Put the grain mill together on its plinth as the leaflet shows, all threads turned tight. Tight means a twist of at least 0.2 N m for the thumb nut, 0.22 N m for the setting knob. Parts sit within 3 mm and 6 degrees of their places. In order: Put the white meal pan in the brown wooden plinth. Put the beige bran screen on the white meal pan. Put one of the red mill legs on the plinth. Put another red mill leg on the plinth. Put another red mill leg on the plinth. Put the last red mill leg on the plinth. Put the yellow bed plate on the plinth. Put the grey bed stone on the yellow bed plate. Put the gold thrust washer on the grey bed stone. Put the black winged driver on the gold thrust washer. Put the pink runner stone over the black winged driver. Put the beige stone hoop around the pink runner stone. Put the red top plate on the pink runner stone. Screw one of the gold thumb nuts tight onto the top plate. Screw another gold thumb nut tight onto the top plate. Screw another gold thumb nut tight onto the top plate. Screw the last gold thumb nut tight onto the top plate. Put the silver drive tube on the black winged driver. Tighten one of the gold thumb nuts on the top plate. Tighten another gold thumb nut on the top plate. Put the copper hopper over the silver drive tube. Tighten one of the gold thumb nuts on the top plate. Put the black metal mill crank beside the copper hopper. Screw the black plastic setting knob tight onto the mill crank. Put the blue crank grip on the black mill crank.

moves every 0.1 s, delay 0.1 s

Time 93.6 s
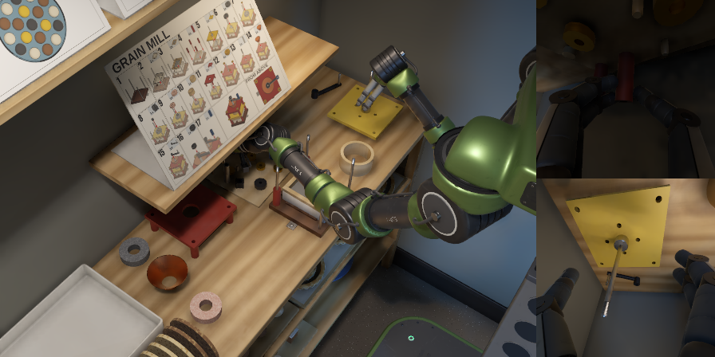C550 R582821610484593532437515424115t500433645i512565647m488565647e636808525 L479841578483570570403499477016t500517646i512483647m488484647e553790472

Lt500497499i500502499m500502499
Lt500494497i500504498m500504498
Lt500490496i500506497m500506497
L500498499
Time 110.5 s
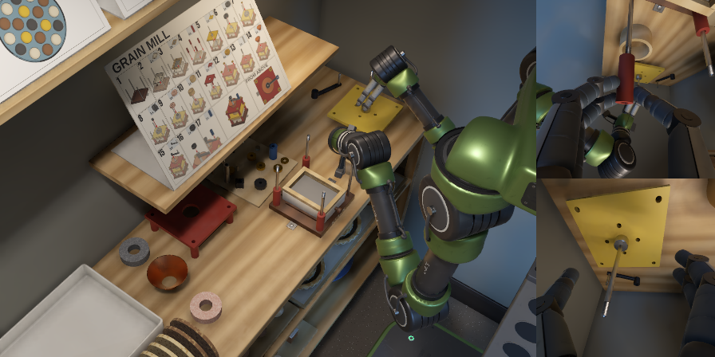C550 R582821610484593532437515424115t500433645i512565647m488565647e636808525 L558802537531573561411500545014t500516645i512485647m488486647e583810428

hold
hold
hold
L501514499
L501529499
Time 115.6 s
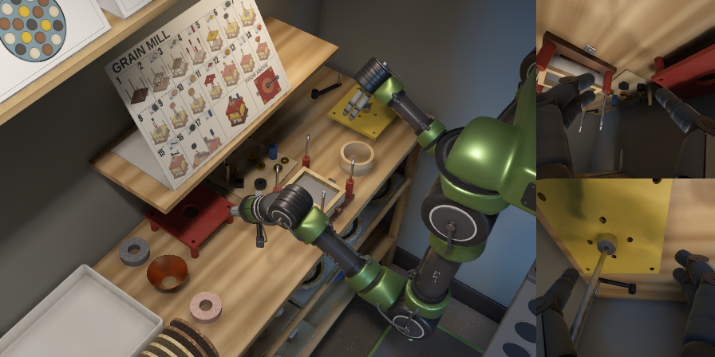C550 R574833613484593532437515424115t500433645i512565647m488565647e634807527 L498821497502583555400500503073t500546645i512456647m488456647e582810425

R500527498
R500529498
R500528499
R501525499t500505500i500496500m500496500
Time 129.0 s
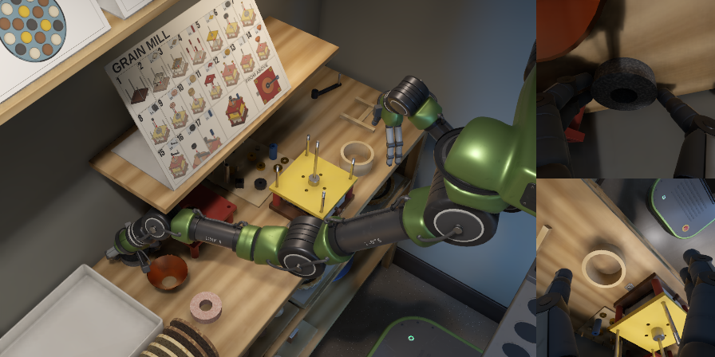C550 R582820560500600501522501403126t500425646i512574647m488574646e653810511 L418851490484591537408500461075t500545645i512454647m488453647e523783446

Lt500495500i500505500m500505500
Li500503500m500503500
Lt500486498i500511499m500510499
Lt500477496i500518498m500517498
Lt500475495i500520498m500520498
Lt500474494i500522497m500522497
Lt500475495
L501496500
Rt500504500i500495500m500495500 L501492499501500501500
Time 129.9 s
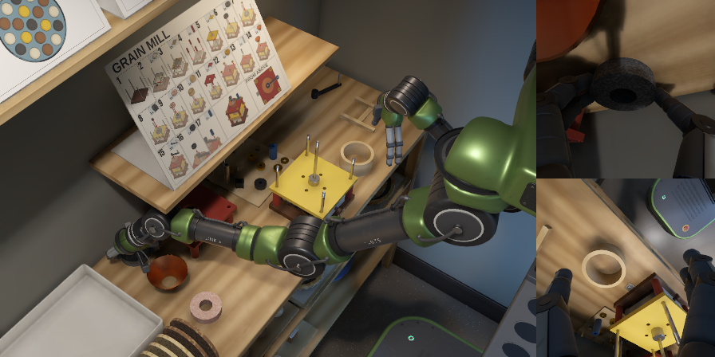C550 R582820560500600501522501403126t500425646i512574647m488574646e653810511 L418851490484591537408500461067t500540645i512457646m488457647e523783446

Rt500512500i500488500m500488500 L501485498503500503500
Ri500488500m500488500 L503478496507501507500
Rt500511500i500489500m500489500 L510468492513502512500
Rt500511500i500489500m500489500 L520459488518502516500
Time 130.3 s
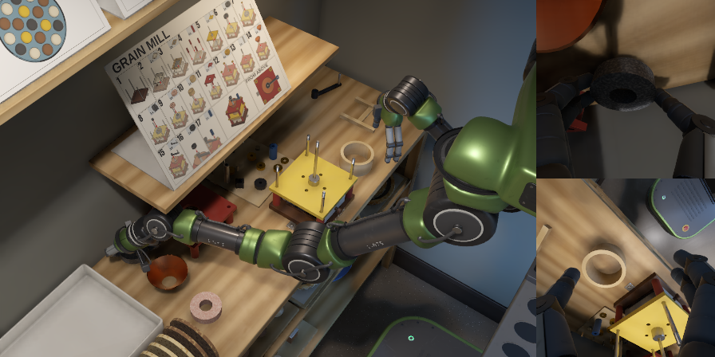C550 R581821560500600501522501403106t500437646i512561647m488561647e653810511 L419845490479588543408497461067t500540645i512457646m488457647e528789443

Rt500511500i500489500m500488500 L535454487516503514500
Rt500510500i500489500m500489500 L548455488510503510500
Rt500510499i500489498m500489497 L558461492503505503500
Rt500511496i500489494m500488493 L564469496497506499500
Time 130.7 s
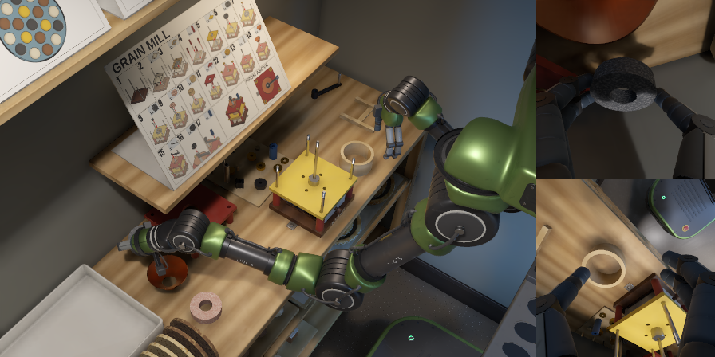C550 R582820560500600501522501403083t500448646i512549647m488548647e653810511 L430832486469578555408490463067t500540645i512457646m488457647e543799437

Rt500511491i500488488m500487487 L567474501494507495500
Rt500514485i500487486m500488487 L568476506491508494500
Rt500512488i500489490m500490491 L567475511491509493500
Rt500511492i500490495m500490496 L566474515491510493500
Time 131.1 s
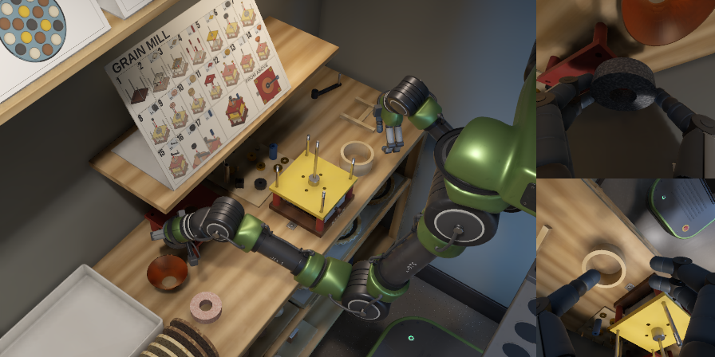C550 R582821560500600501522501403050t500465635i512532634m488532633e653810511 L452823486477582552405492471067t500540645i512457646m488457647e557805433

Rt500510497i500491498m500491498 L563472519491510493500
Rt500506499i500494499m500494499 L562471522492510494500
Rt500505500i500495500m500496500 L560469525494510495500
Rt500504498i500497499m500497499 L559468527495510496500
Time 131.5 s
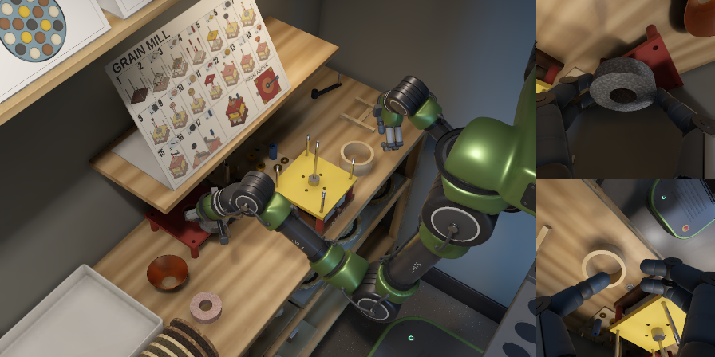C550 R582821560500600501522501403030t500476630i512523631m488522630e653810511 L475813493489589545401496483067t500540645i512457646m488457647e564807435

Rt500502500i500499500m500499500 L558466529496510497500
L557466530497511497500
L555465532498511498500
L554465533498511498500
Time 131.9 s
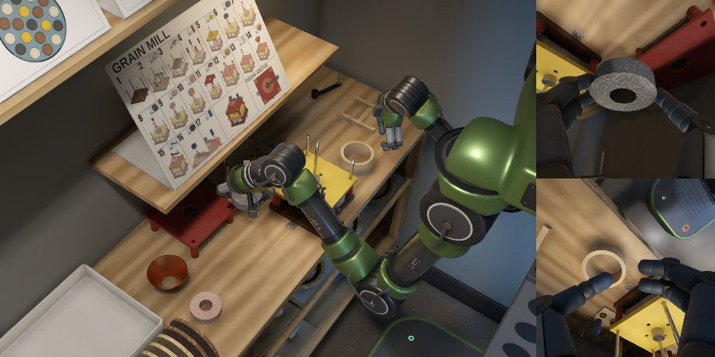C550 R582821560500600501522501403026t500478629i512521630m488521630e653810511 L492804502496591542400498494067t500540645i512457646m488457647e566807437

L553464534499512499500
L553465535499512499500
L552465537500513499500
L552467538500513499500
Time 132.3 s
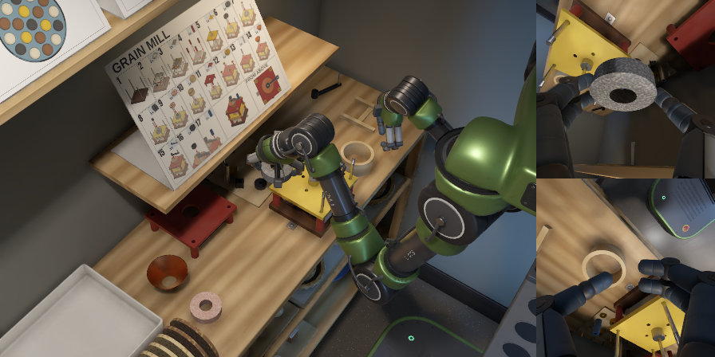C550 R582821560500600501522501403027t500478630i512521630m488521630e653810511 L510793513502591541400499507067t500540645i512457646m488457647e565805444

L552472540500514499500
L551480541500514499500
L544496535500512499500
L534512527500509500500
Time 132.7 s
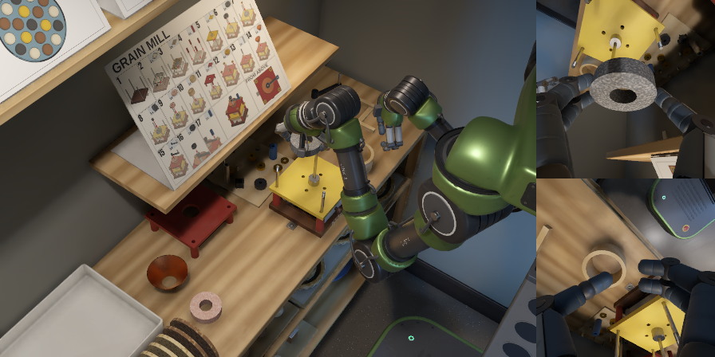C550 R582821560500600501522501403027t500478630i512521630m488521630e653810511 L527784527509591540403500523067t500540645i512457646m488457647e565802455

L520524515
L509528506
L503528500
L501528499
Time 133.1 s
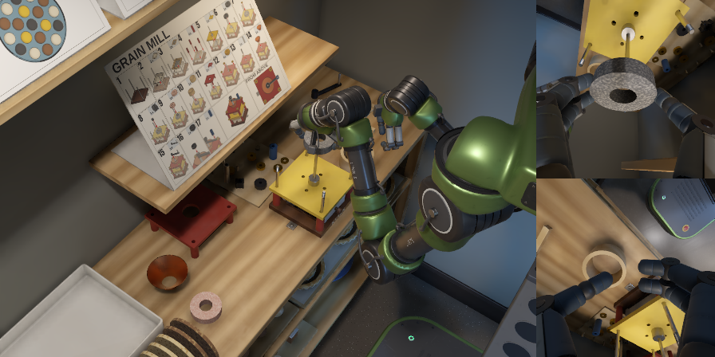C550 R582821560500600501522501403027t500478630i512521630m488521630e653810511 L534792533511592539404500528067t500540645i512457646m488457647e570803454

L501528499
L500528499
L500528499
L500528498
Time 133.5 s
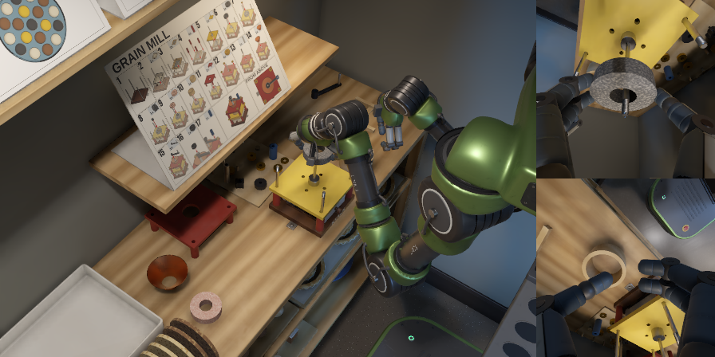C550 R582821560500600501522501403027t500478630i512521630m488521630e653810511 L534802533511591539404500528067t500540645i512457646m488457647e573806447

L501528498
L501528498
L501528499
L501528499
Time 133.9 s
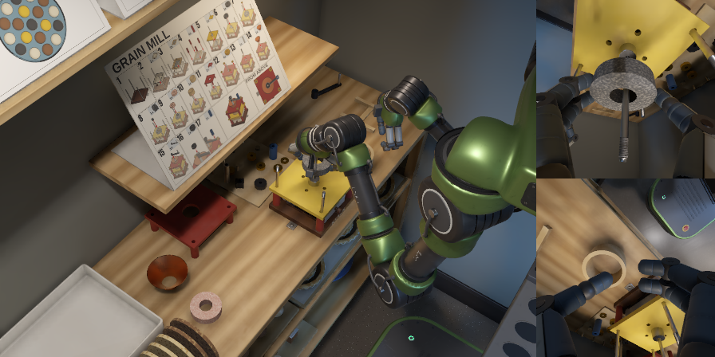C550 R582821560500600501522501403027t500478630i512521630m488521630e653810511 L534812533511591539404500528067t500540645i512457646m488457647e576808442

L500527499
L500524499
L500516499
hold
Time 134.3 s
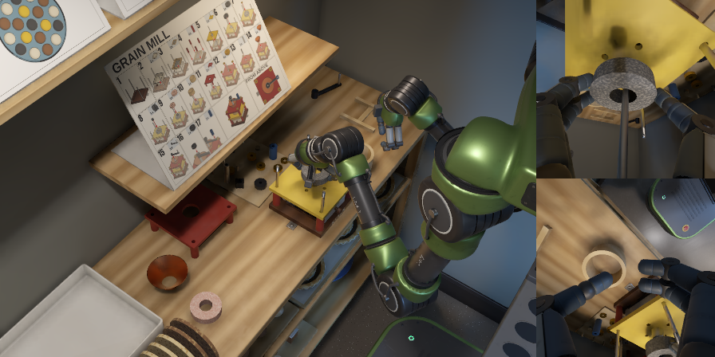C550 R582821560500600501522501403027t500478630i512521630m488521630e653810511 L533821533511591539404500528067t500540645i512457646m488457647e578809437

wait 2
L501498499
hold
L500498499
L499499501
L498500501
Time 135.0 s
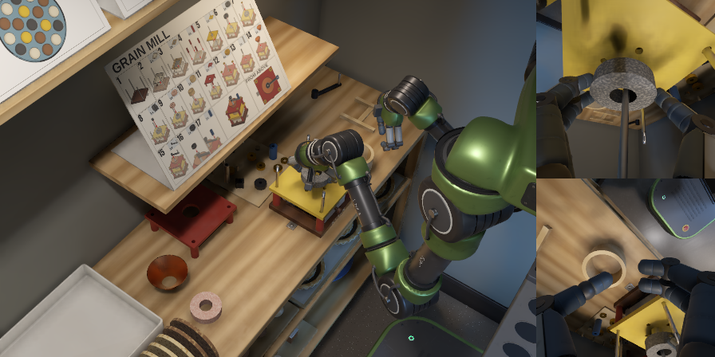C550 R582821560500600501522501403027t500478630i512521630m488521630e652810511 L533822533511591539404500528067t500540645i512457646m488457647e578809436

L499503501
L500505500
L501506499
L501506499
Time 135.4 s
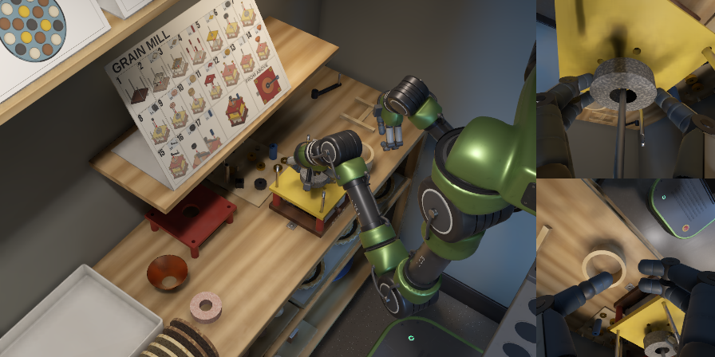C550 R582821560500600501522501403027t500478630i512521630m488521630e653810511 L533824533511591539404500528067t500540645i512457646m488457647e578809436

L501506499
L500506499
L500506499
L500506499
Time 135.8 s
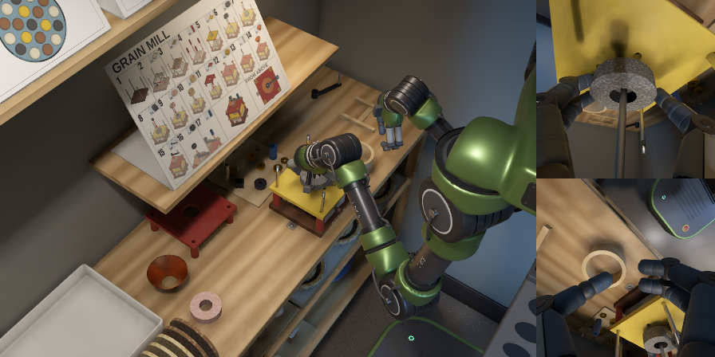C550 R582821560500600501522501403027t500478630i512521630m488521630e653810511 L533826533511591539404500528067t500540645i512457646m488457647e579809435

L501506499
L501505499
L501503499
hold
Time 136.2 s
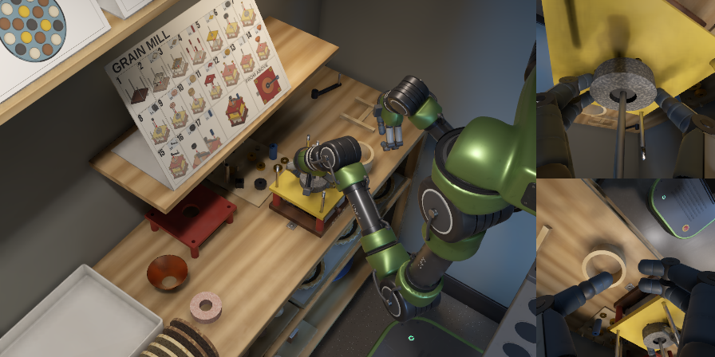C550 R582821560500600501522501403027t500478630i512521630m488521630e653810511 L533828533511591539404500528067t500540645i512457646m488457647e579809435

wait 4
L500500498
hold
hold
hold
Lt500480497i500517498m500518498
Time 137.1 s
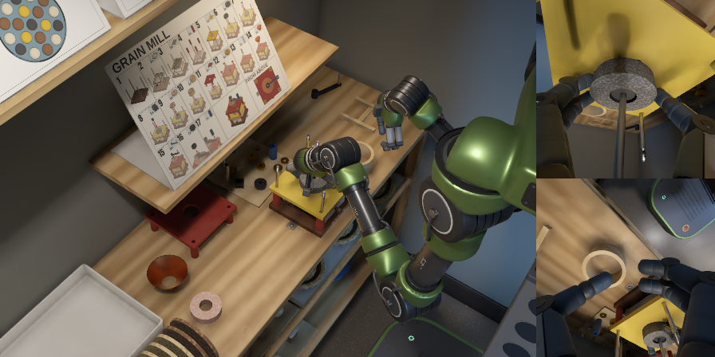C550 R582821560500600501522501403027t500478630i512521630m488521630e653810511 L533829533512591539404500528067t500541645i512457646m488457647e579809434

Lt500492500i500507500m500507500
Lt500501500i500499500m500499500
Lt500502500i500498500m500498500
Lt500503500i500497500m500497500
Lt500503500i500496500m500496500
Lt500509500i500492500m500493500
Lt500507500i500492500m500496500
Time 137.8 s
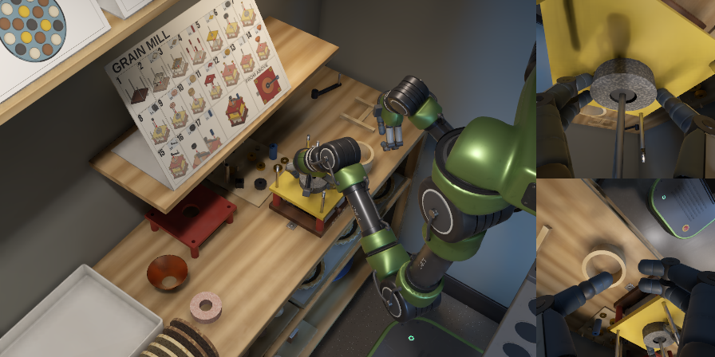C550 R582821560500600501522501403027t500478630i512521630m488521630e652810511 L533829533511591539404500528075t500545645i512453646m488452647e579809434

Li500492500m500499500
hold
L501499500
L501489499
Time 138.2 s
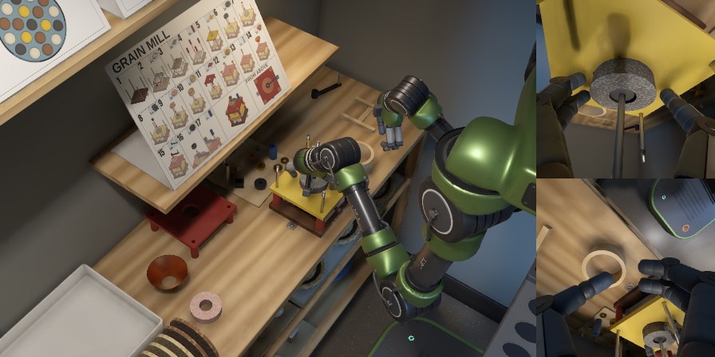C550 R582821560500600501522501403027t500478630i512521630m488521630e652810511 L533829533512591539404500528086t500551645i512446646m488450647e579809434

L500476498t500496500i500502500m500503500
L498465491t500487500i500512500m500511500
L495461482500498499500i500512500m500511500
L489462474499496498500t500488500i500512500m500512500
